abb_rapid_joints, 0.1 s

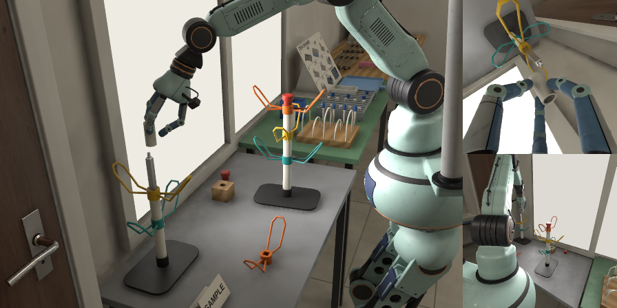R joints -23 30 77 -1 37 2, 642 268 406, 46 21 -86, 81 29 51, 28, tips 0 -22 147, 19 10 146, -19 11 147. Torso joints 305. Base. Camera 249 1286 830, 18 -89 -43, -98 -18 -4
MoveAbsJ [-22.6,29.9,76.9,-1.5,37.3,2.4], vmax, fine, tool0;
g_MoveTo 27.5;
Set_thumb [0.0,-21.6,146.5];
Set_index [19.1,10.3,146.4];
Set_middle [-19.3,10.7,146.5];
Set_torso [304.7];
Set_base [0.0,0.0,0.0];

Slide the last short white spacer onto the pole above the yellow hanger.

MoveAbsJ [-24.6,32.5,71.8,-3.0,41.0,2.8], vmax, fine, tool0;
g_MoveTo 12.5;
Set_thumb [0.0,-21.1,146.9];
Set_index [11.3,10.1,143.6];
Set_middle [-11.2,9.7,144.5];
Set_base [-0.1,0.1,0.0];
